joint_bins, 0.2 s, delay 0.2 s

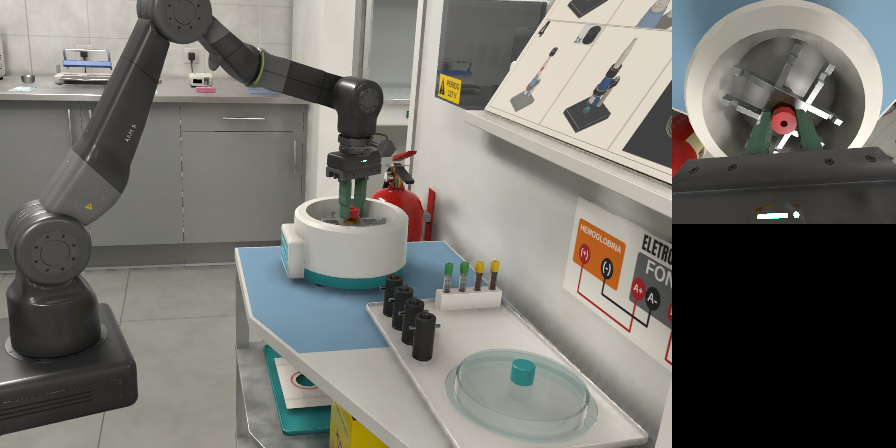R joints -4 38 68 0 75 -103, 622 -23 127, -1 0 -100, -96 -29 1, 28. Torso joints 407. Base. Camera -16 -1128 532, 45 83 -32, 88 -46 5

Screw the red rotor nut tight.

128 128 128 128 128 208 41 128 128 128 128
